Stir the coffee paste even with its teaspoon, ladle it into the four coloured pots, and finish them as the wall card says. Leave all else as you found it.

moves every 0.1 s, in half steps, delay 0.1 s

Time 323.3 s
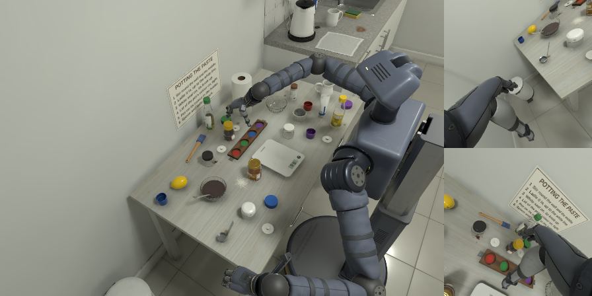C547 R504737516500600500419500559096t515488623i521606624m504606625r487607622l472604602e592688546 L503757338500600500581500441096t515512623i521394624m504394625r487393622l472396602e592740328

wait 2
R501502496496502499500
R503506490490502500500
R506508482482504502500
R507510473474508501500
R507510466466510500500e507512507
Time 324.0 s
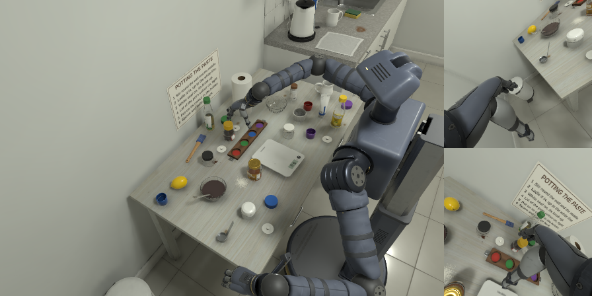C547 R504739513499600490421506561096t515488623i521606624m504606625r487607622l472604602e593690546 L503757338500600500581500441096t515512623i521394624m504394625r487393622l472396602e592740328

R510510458458512500500e510514510
R511508454453516500500e515524511
R513502448447520499500e516532512
R514494443438522497500e516530512
R517490443430524494500e522542514
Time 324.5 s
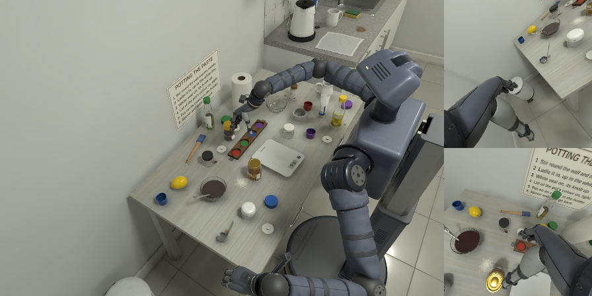C547 R507740499495587451430533564096t515488623i521606624m504606625r487607622l472604602e596695548 L503757338500600500581500441096t515512623i521394624m504394625r487393622l472396602e592740328

R514472443426528493500e525540513
R514462446422532488500e528540513
R516452455416534484500e532544513
R515438466409536479500e535546513
R511428481405538474500e538544512
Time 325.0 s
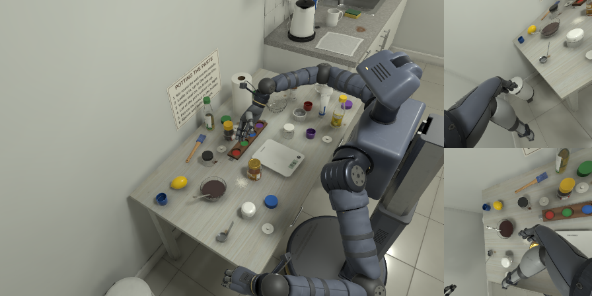C547 R510729484480534408452578540096t515488623i521606624m504606625r487607622l472604602e603706552 L503757338500600500581500441096t515512623i521394624m504394625r487393622l472396602e592740328

R511420498403538470500e543546512
R511414515399538466500e547550510
R511412535395536461500e551552507
R513412557390532458500e554548507
R514416577388530454500
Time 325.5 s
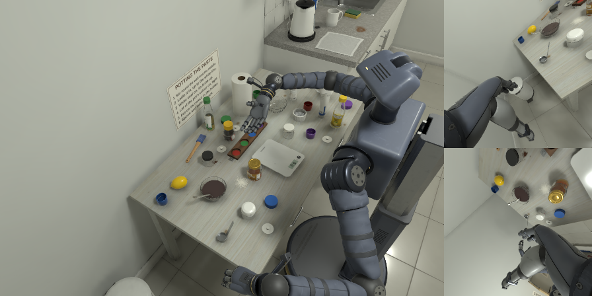C547 R512704488446462424483592466096t515488623i521606624m504606625r487607622l472604602e614718555 L503757338500600500581500441096t515512623i521394624m504394625r487393622l472396602e592740328

R515424595386524453500
R519434607384520453500
R523444618384514453500
R526456625382508455500
R531468628381504456500
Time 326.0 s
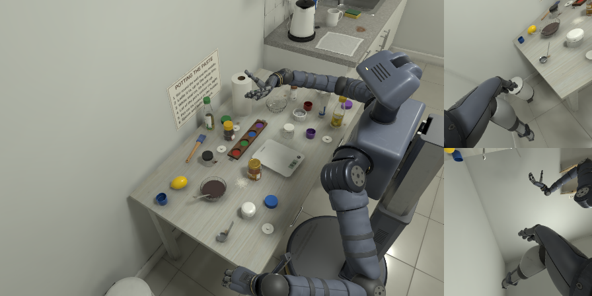C547 R515685517414449492498519402096t515488623i521606624m504606625r487607622l472604602e630728556 L503757338500600500581500441096t515512623i521394624m504394625r487393622l472396602e592740328

R536482627379500459500
R540488625378498464500
R540490625379502469500
R539492620383508475500
R537502606390510478500
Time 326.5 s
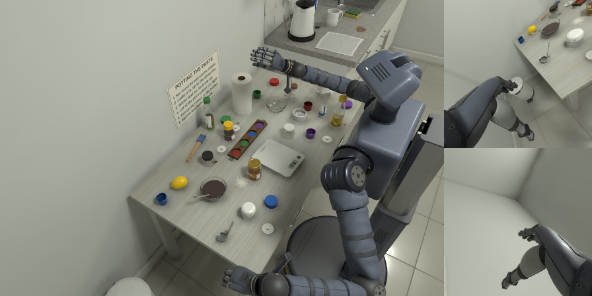C547 R525682552404496527487422439096t515488623i521606624m504606625r487607622l472604602e646733555 L503757338500600500581500441096t515512623i521394624m504394625r487393622l472396602e592740328

R539514590396510480500e522530479
R543526573402508479500e519532477
R545538554409506479500e515532476
R543540536424506479500e509530477
R543544529439508476500e508524481
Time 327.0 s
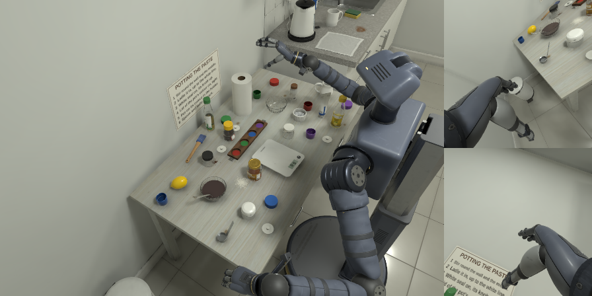C547 R536690572409537517468409524096t515488623i521606624m504606625r487607622l472604602e653739550 L503757338500600500581500441096t515512623i521394624m504394625r487393622l472396602e592740328

R554548531452510468500e520508492
R571556539465512460500e545486506
R589556544475514452500e564462517
R600550543480514449500e571446521
R601538531483512448500e571438521
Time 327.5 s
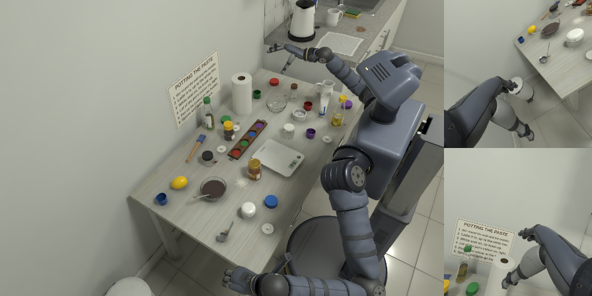C547 R555705581428569507446439558096t515488623i521606624m504606625r487607622l472604602e662739549 L503757338500600500581500441096t515512623i521394624m504394625r487393622l472396602e592740328

R596528520486512451500e563432518
R591516514491510454500
R586508508493508458500
R579504503494508461500
R572498500494508464500
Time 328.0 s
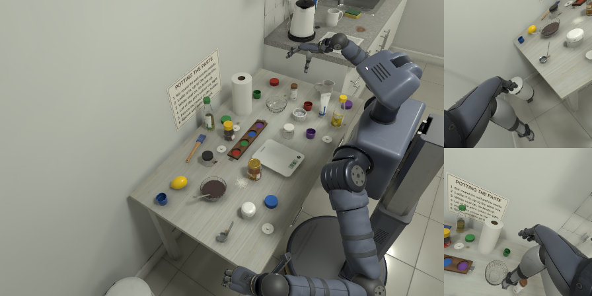C547 R582711585463593504434471569096t515488623i521606624m504606625r487607622l472604602e679722553 L503757338500600500581500441096t515512623i521394624m504394625r487393622l472396602e592740328

R564494497496506468500
R557492492497506470500e528444503
R550492492496504475500e527448500
R543492492496504478500
R536492491497504480500
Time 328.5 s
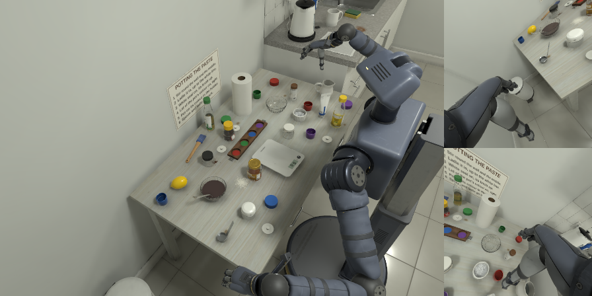C547 R598710583489599501432492573096t515488623i521606624m504606625r487607622l472604602e687708554 L503757338500600500581500441096t515512623i521394624m504394625r487393622l472396602e592740328

R527492493499502484500
R521494495500502490500
R515496496499500494500
R507498497498500496500
hold
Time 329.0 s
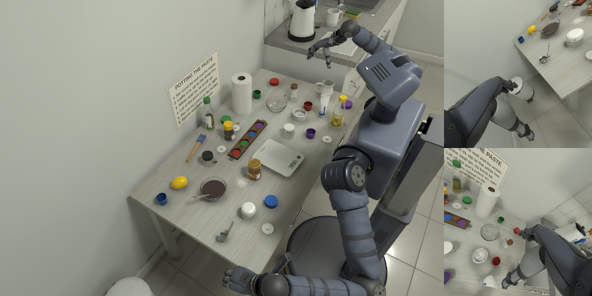C547 R605708582499600500433499575096t515488623i521606624m504606625r487607622l472604602e689703554 L503757338500600500581500441096t515512623i521394624m504394625r487393622l472396602e592740328

hold
hold
hold
Li498500500m500512501r500507501l500501500
Li496500500m500543488r500533498l502518507
Li495500500m501558464r502561474l505549500
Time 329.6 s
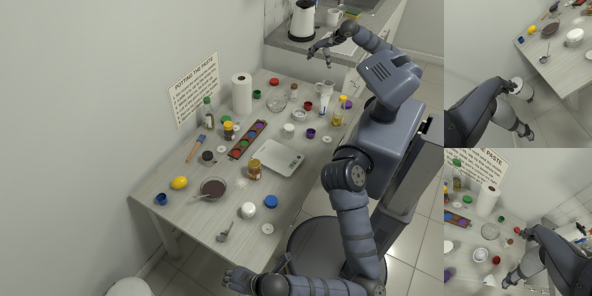C547 R605708582500600500433500575096t515488623i521606624m504606625r487607622l472604602e689702554 L503757338500600500581500441096t515512623i520394624m504403626r487399622l472398603e592740328

Lm502541455r502553453l507561474
Li498500500m502517467r504527453l505541452
Lm501504487l503514463
Lm500502493r500501492l500500483
Lr500500498
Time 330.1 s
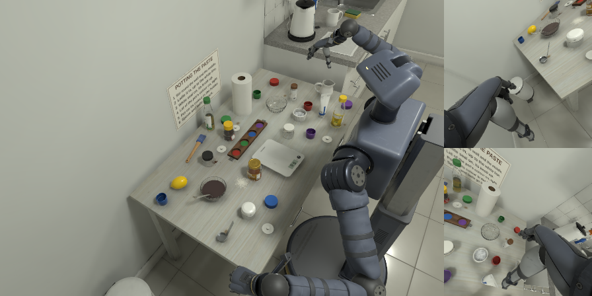C547 R605708582500600500433500575096t515488623i521606624m504606625r487607622l472604602e689702554 L503757338500600500581500441072t515512623i515395624m506456578r490460570l479462564e592740328

L499500504501500498500t500493501i500507501m500500497r500500496l500499497
L495504514505498494500t500488502i500511502
L486510529511494488500t500487501i500513501
L475516551518490481500t500488500i500513500
L469520571526488474500t500490500i500511500
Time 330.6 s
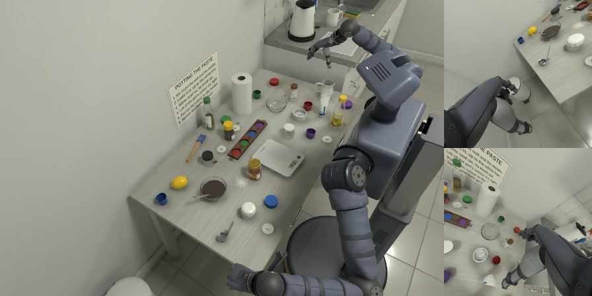C547 R605708582500600500433500575096t515488623i521606624m504606625r487607622l472604602e689702554 L501758343506600506582498443052t515499625i515408626m506456574r490460566l478461560e590740327

L462522586529486469500t500489500i500511500
L461520595529486467500t500488500i500512500
L462514601526486464500t500490500i500512500
L462508604522488466500t500491500i500505500
L462504604518490468500t500492500i500505500
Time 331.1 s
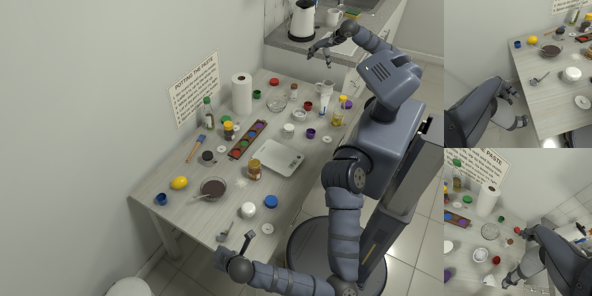C547 R605708582500600500433500575096t515488623i521606624m504606625r487607622l472604602e689702554 L492763368533589531586485452026t515482625i515427626m506456574r490460566l478461560e573741328

L465502603513492468500t500496499i500508499m500500499l501500499
L467502604509492467500t500499500i500503500m501500500l501500500
L467502607505494466500t500493499i500507499m500500499l500500499
L466502609501494468500t501483496i502514496m500500497r500500497l500500498
L464502607497492470500t499500500i500498500m500500501r500499500l500500501
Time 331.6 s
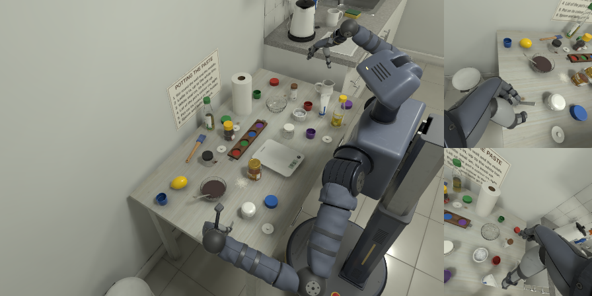C547 R605708582500600500434500575096t515488623i521606624m504606625r487607622l472604602e689702554 L484763397556572541581463455012t515473624i516435625m506457573r490460566l479461559e550737332

L467502604491492471500t500506501m500500502l500500501
L466502601485490472500i498491502r500500502
L463500599479488475500
L458500596471484479500t500501500
L451500588461478482500
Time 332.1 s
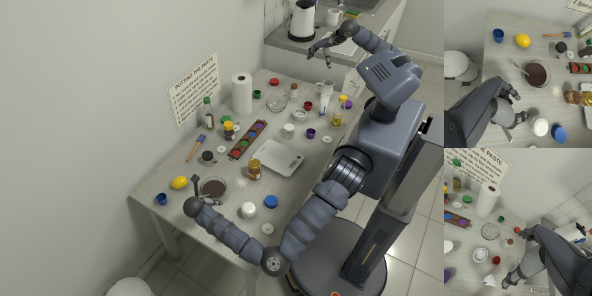C547 R605708582500600500434500575096t515488623i521606624m504606625r487607622l472604602e689702554 L476763423570561538572437469016t515475624i515431625m507457574r490460566l478461560e526733348

L443496579455472487500
L434490561450464494500
L430484539447458501500
L427472512448454507500
L429464496450452511500
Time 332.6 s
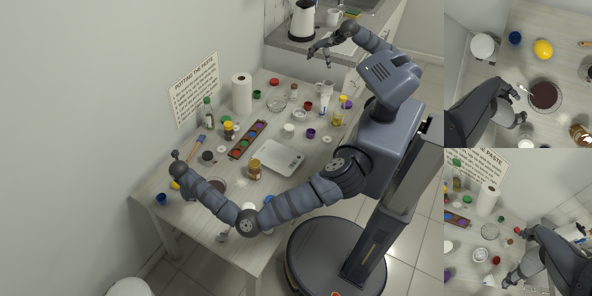C547 R605708582500600500434500575096t515488623i521606624m504606625r487607622l472604602e689702554 L459762439564571530568430521016t515475624i515431625m507457574r490460566l478461560e508727377

L441468487458458514500
L455482487466466513500
L474506491479478509500
L488520496489488505500
L498524499
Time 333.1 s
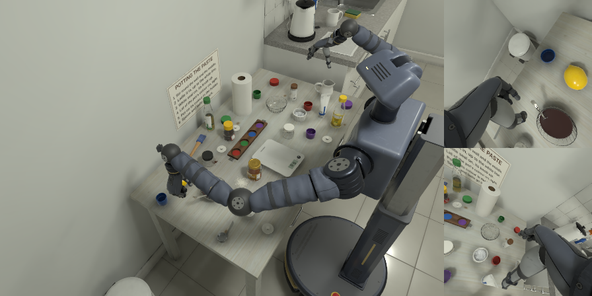C547 R605709582500600500434500575096t515488623i521606624m504606625r487607622l472604602e689702554 L446758436548584524560448561016t515475624i515431625m507457574r490460566l478461560e502717392

L502518501
hold
hold
L501500498
hold
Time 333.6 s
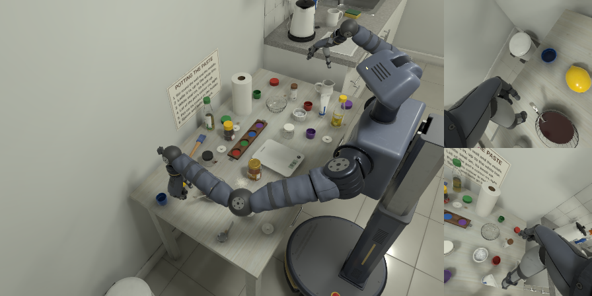C547 R605708582500600500433500575096t515488623i521606624m504606625r487607622l472604602e689702554 L446761436548585524560449562016t515475624i515431625m507457574r490460566l478461560e503718392

L500502500
L500506500
L498514499498502499500
L497526498498504499500
L498536499500504500500
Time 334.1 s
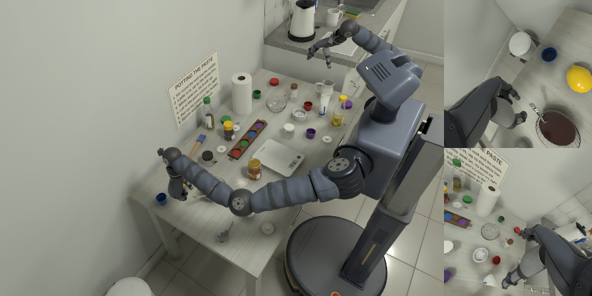C547 R605708582500600500433500575096t515488623i521606624m504606625r487607622l472604602e689702554 L446763436548584523560449561016t515475624i515431625m507457574r490460566l478461560e503719392

L501544498500504500500
L503546500500504500500
L508540503
L514534508499502502500
L519528511
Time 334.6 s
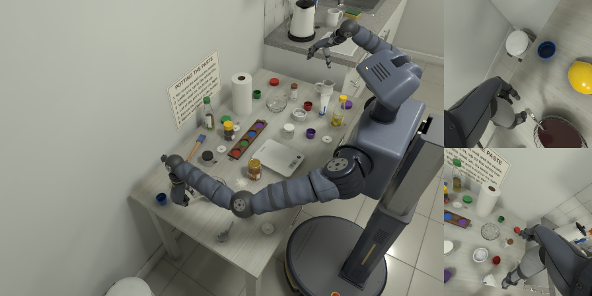C547 R605708582500600500433500575096t515488623i521606624m504606625r487607622l472604602e689702554 L447774436549584522562449559016t515475624i515431625m507457574r490460566l478461560e504723393

L521522512
L520518510
L519514508
L513508507
L506504505t500496500i500505500
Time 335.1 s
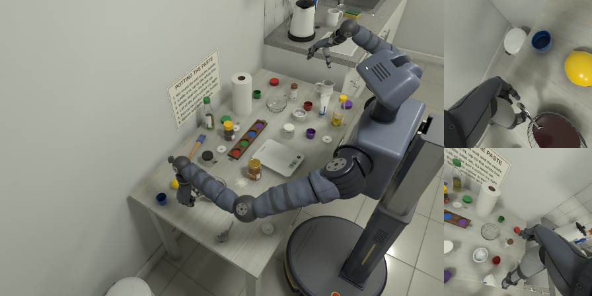C547 R605708582500600500433500575096t515488623i521606624m504606625r487607622l472604602e689702554 L452780439549585521563449559016t515475624i515431625m507457574r490460566l478461560e507727392

hold
Lt500496500i501505500
Lt500496500i501505500
Li501505500
Lt499497500i500505500
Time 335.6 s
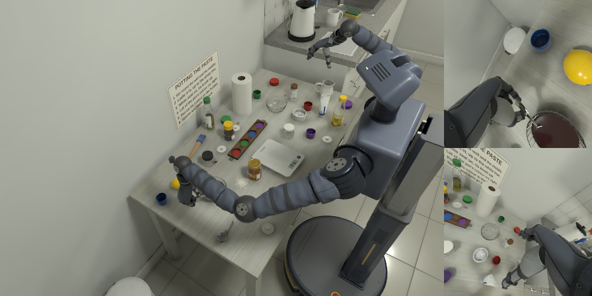C547 R605708582500600500433500575096t515488623i521606624m504606625r487607622l472604602e689702554 L453780439549585521563449559007t515470624i516438626m506457574r490460566l478461560e507728392

Lt499496500i500505500
Lt500496500i500505500
Lt500496500i500505500
Lt500495500i501505500
Lt500495500i501504500
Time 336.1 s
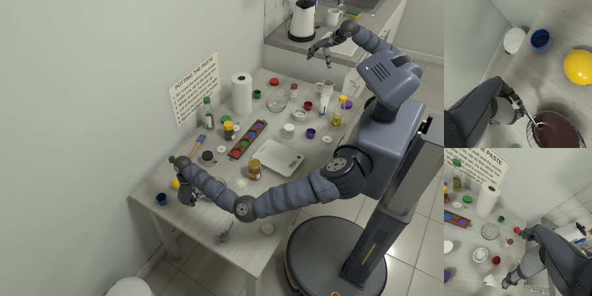C547 R605708582500600500433500575096t515488623i521606624m504606625r487607622l472604602e689702554 L453780439549585521563449559000t515465624i516445626m506457574r490460566l478461560e507728392

Lt501496499i501505498m500500499r500500499
Lt501491496i501509496m500500497r500500497l501500498
Lt502486495i502512495
Li502510496m500500497r500500497l501500497
L500496503500502503500m500500497r500500497
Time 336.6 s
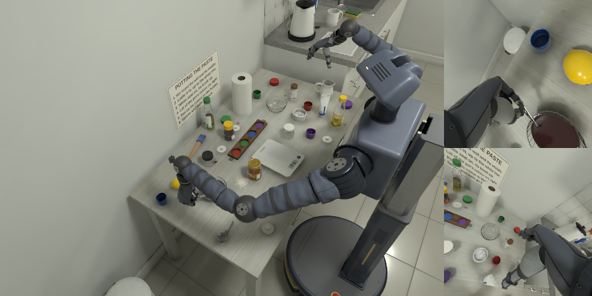C547 R605708582500600500434500575096t515488623i521606624m504606625r487607622l472604602e689702554 L453780439549585521562449559000t515464624i517449625m506456572r490460564l479461558e507728392

L503490507501506506500m500500497r500500497l501500497
L505480514500510510500m500500497r500500497
L506472522499514514500
L511464530499518519500m500500497r500499497l500500498
L513462534499520522500
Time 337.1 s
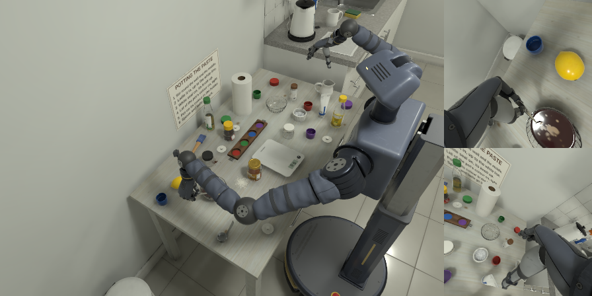C547 R605708582500600500433500575096t515488623i521606624m504606625r487607622l472604602e689702554 L453775443543589517571455554000t515463624i517449625m506456567r491460560l479461554e507728390

L517462534499522522500t501488496i501510496m500500497l500499498
L520466534498524523500
L527470532497526525500m500499498r499499499l500499499
L531472529496526529500e501498478
L534476525497528532500
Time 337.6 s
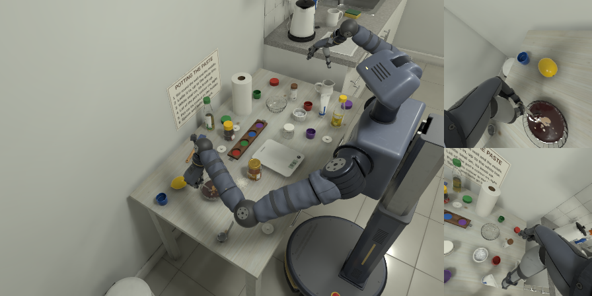C547 R605708582500600500433500575096t515488623i521606624m504606625r487607622l472604602e689702554 L458766451525596508589474536000t515462624i517450625m507456563r490459557l479460552e507728387

L536480521497528532500t503488496r500499499l500499499
L540488516497528532500
L538490512498526533500
L535494510498524530500
L530496507498520526500
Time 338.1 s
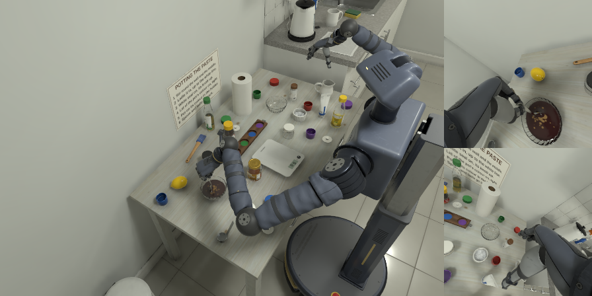C547 R605708582500600500433500575096t515488623i521606624m504606625r487607622l472604602e689702554 L467762456496600502599504513000t515462624i517450625m507455563r490458556l478458551e509729380

L521498505500514517500
L513498502500508510500
hold
hold
L500500500
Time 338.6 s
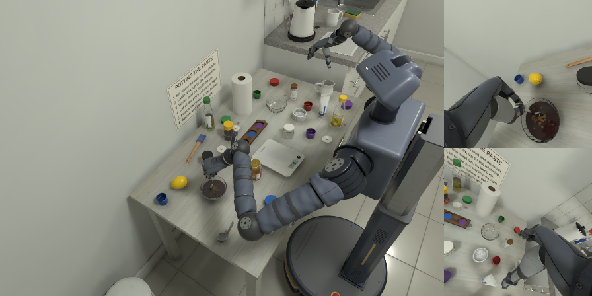C547 R605708582500600500433500575096t515488623i521606624m504606625r487607622l472604602e689702554 L471762457484599503599516504000t515462624i517450625m507455563r490458556l478458551e510730376

hold
hold
L493500510t503484494i502512495r500499500
L486500522502500501500t504475488i504521489m500500501r500499501l500500501
L490498537506500499500t505469484i506527485r500499500
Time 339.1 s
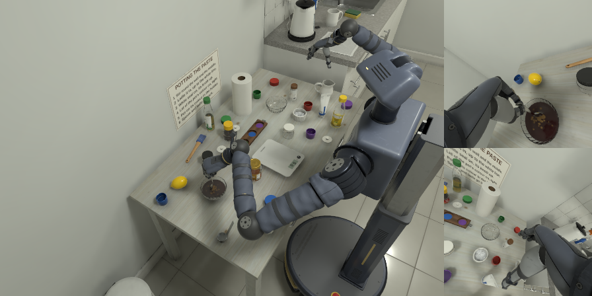C547 R605708582500600500433500575096t515488623i521606624m504606625r487607622l472604602e689702554 L470762458484599503599516504000t515462624i517450625m507455563r490458556l478458551e510730377

L501496543508500496500i506528484m500499500
L519494531510500493500m500500499l500500499
L533494512511502485500m500500499
L537496487503502475500e498494486
L528496468495502469500
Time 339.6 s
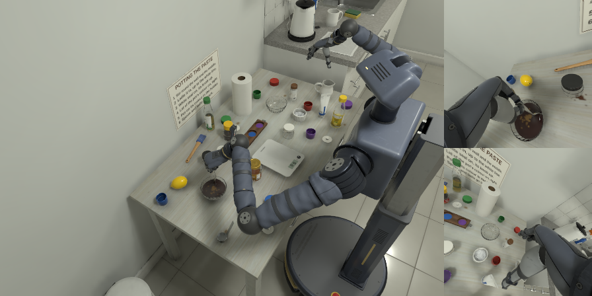C547 R605709582500600500433500575096t515488623i521606624m504606625r487607622l472604602e689702554 L474761465493599510600507504000t515461623i517450625m507455563r490457556l478458551e510732383

L512496459484502474500
L500496458474502481500
L491498461468502497500
L482498467469502512500
L473500476477502525500
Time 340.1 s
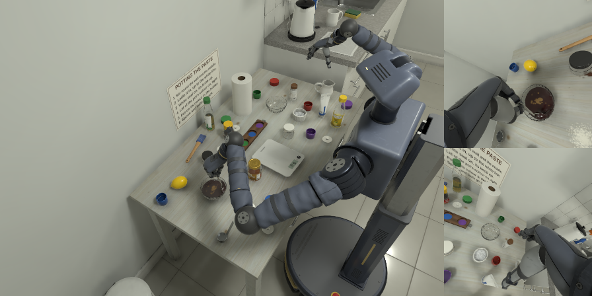C547 R605708582500600500434500575096t515488623i521606624m504606625r487607622l472604602e689702554 L476760454507599491600494503000t515461623i517450625m507455563r490457556l478458551e508728381

L466500485487502532500
L463500500500502534500
L465500514513504534500
L474500526524504525500
L487500532531502515500e507506487
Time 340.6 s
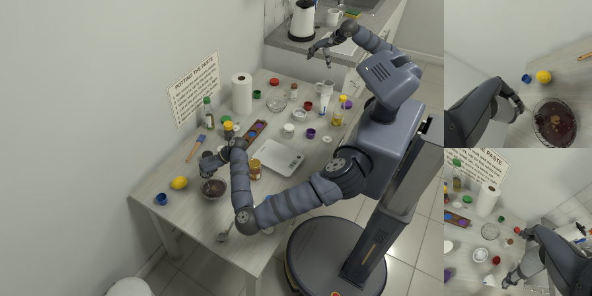C547 R605708582500600500433500575096t515488623i521606624m504606625r487607622l472604602e689702554 L466760454479597489598522502000t515461623i517450625m507455563r490457556l478458551e508728380

L500500534534502500500
L513500534533504489500
L525500528526502477500
L534500517517502470500
L538500502505502466500
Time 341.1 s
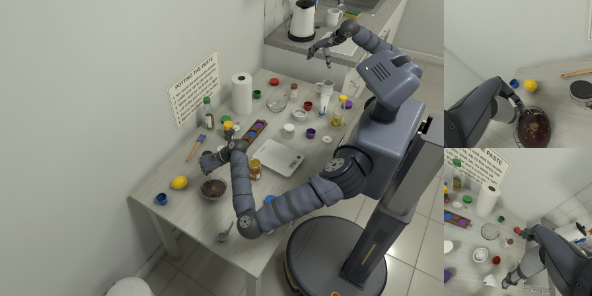C547 R605708582500600500433500575096t515488623i521606624m504606625r487607622l472604602e689702554 L469760463487598515599513505000t515461623i517450625m507455563r490457556l478458551e509730377

L535500489490504466500
L526498477478504472500t507470484
L518498468470504483500
L504500464465502497500
L491498464465502507500
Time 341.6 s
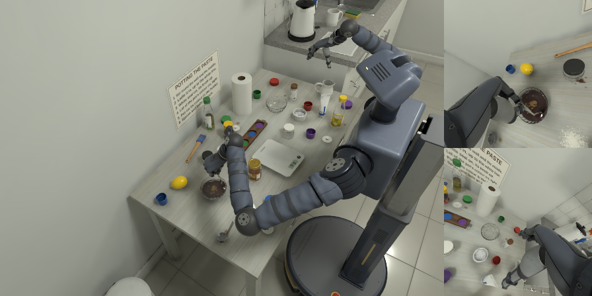C547 R605708582500600500433500575096t515488623i521606624m504606625r487607622l472604602e689702554 L477760458509600500600491503000t515461623i517450625m507455563r490457556l478458551e508728379

L478498472472502519500
L470500481481504530500
L463500493494504535500e497492490
L464500506507502535500e499496487
L470500521519502528500
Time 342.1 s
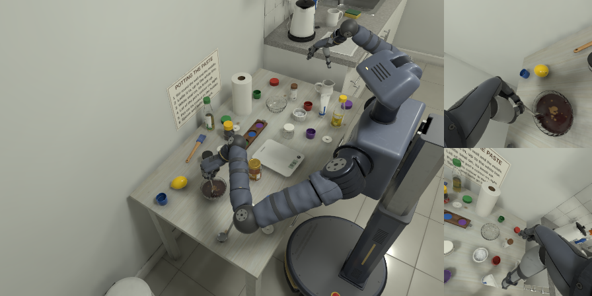C547 R605708582500600500433500575096t515488623i521606624m504606625r487607622l472604602e689702554 L469760452486598484599514501000t515461623i517450625m507455563r490457556l478458551e507725380

L481500530529504518500
L494500535534502507500
L506500536535502496500
L519500531530504482500
L529500521523504472500
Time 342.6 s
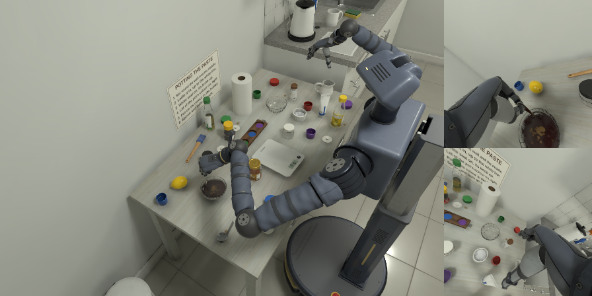C547 R605708582500600500434500575096t515488623i521606624m504606625r487607622l472604602e689702554 L466760461479597510598521505000t515461623i517450625m507455563r490457556l478458551e508728378

L534500507508502469500
L532502493492502470500
L520508480480502480500
L505514469472502495500
L495512469472500505500
